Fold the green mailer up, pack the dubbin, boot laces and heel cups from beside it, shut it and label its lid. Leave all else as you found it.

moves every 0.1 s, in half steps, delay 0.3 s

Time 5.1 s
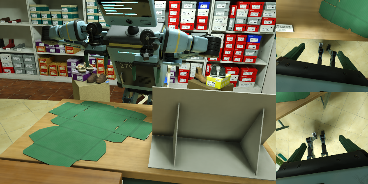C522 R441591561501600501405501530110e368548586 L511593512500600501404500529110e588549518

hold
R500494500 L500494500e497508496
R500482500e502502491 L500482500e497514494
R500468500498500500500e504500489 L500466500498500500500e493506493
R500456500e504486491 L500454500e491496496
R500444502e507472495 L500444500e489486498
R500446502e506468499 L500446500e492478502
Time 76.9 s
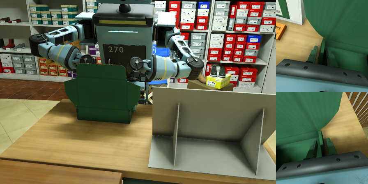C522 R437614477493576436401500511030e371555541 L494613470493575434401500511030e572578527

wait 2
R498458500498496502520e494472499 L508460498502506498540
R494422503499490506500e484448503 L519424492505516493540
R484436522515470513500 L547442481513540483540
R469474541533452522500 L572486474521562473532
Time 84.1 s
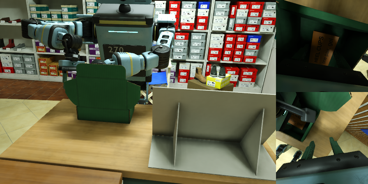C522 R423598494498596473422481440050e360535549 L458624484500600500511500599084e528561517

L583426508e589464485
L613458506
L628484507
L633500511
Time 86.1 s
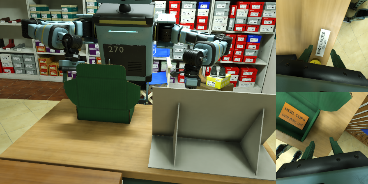C522 R423598494498596473422481440050e360535550 L563612493500600500511500599061e613551552

L496562499
L498562500e495514495
L500542498500500500470
L500522500
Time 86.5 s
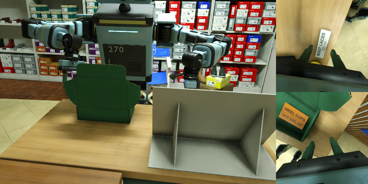C522 R423598494498596473422481440050e360535550 L562617494501600500511500599061e613552552

hold
L500500500
L500492500
L498448500
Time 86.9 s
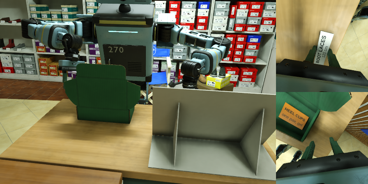C522 R423598494498596473422481440050e360535549 L562625494501600500511500599035e612555551

L492402500500500500493
L463398497500500500504
L430422495
L401454493e451492438
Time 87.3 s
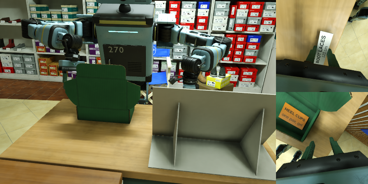C522 R423598494498596473422481440050e360535549 L562617493501600500511500599035e612554551

L384480492500500500500e435496429
L380496491
L378500491
L378502491
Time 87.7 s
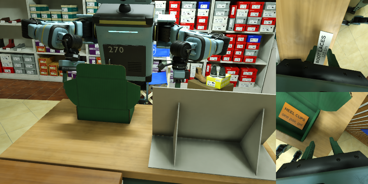C522 R423599494498596473422481440050e360535549 L545603492501600500511500599035e607550543

L378502491
L378502491
L378502491e396500457
L376502492e391496464
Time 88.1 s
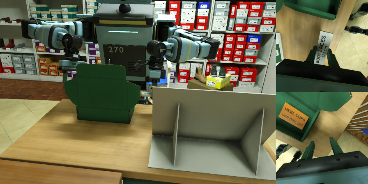C522 R423598494498596473422481440050e360535549 L518603489501600500511500599035e588552527

L378502493e389498473
L378502493e384500482
L378500491e380496491
L378502491e378494502
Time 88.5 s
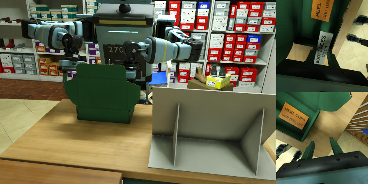C522 R423598494498596473422481440050e360535549 L491603487501600500511499599035e565552517

L386502492e382494511
L430502495e429496510
L477500498
hold
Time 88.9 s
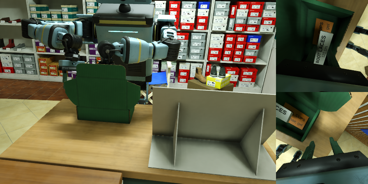C522 R423598494498596473422481440050e360535549 L464603485501600501511499599035e538552514

hold
hold
hold
L502546500
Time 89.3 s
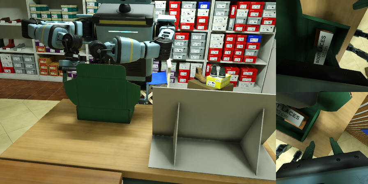C522 R423598494498596473422481440050e360535549 L458603484501600500511500599035e529551515

L504586497
L504584499
L500554500500500500514
L500528500
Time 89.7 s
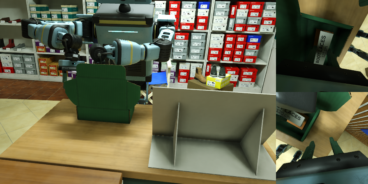C522 R423598494498596473422481440050e360535549 L459610484501600500511500599035e529553515

L500510500
hold
L500500500
hold
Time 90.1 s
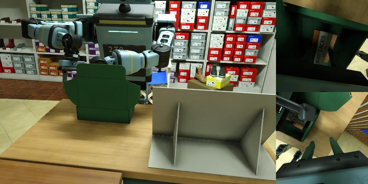C522 R423598494498596473422481440050e360535549 L459621484501600500511500599049e528560517

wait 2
L504446499
L515398501500500500533e524446485
L553408502500504500500e562450482
L594446502500510500500
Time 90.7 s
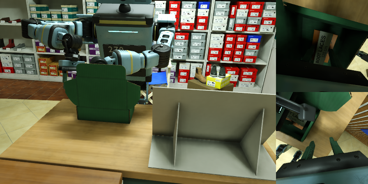C522 R423599494498596473422481440050e360535549 L459620484501600500511499599049e528560517

L618472499500514500500
L626490500502516500500
L627500502502514500500
L627502504502514500500e617496524
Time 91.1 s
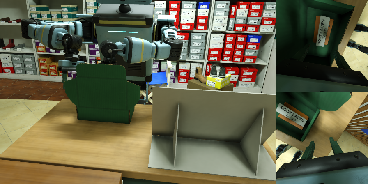C522 R423599494498596473422482440050e359536549 L473602485500600499516501599082e541552514

L629502503502514500500
L629502501500514500500
L625504502500514498500
L625502502502514498500
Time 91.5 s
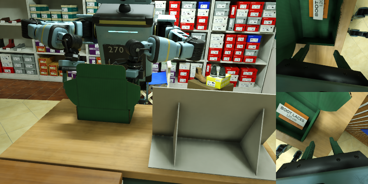C522 R423598494498596473422481440050e359535549 L501601486500600500527500596082e568552517

L625500502502514500500e589488558
L626500500500514500500
L626500500500514498500
L625502502502514498500
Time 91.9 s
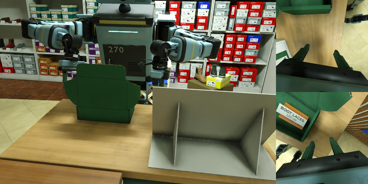C522 R423598494498596473422482440050e360535549 L529602487500600500537500593082e590551528

L625502502500514500500
L625502502500514500500
L624504500500516500500
L620514501500516500500
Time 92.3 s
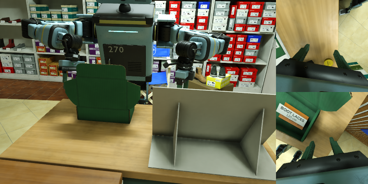C522 R423598494498596473422482440050e360535550 L557602487500600500547500588082e607549543

L598542501500512498500e524496540
L569562499500506498500
L536546499
hold
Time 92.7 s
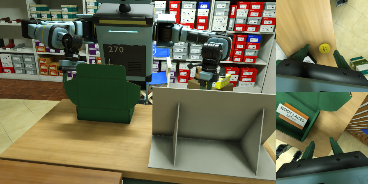C522 R423598494498596473422481440050e360535550 L584605488500600499557501582082e617548557

hold
hold
L496532499
L496562499
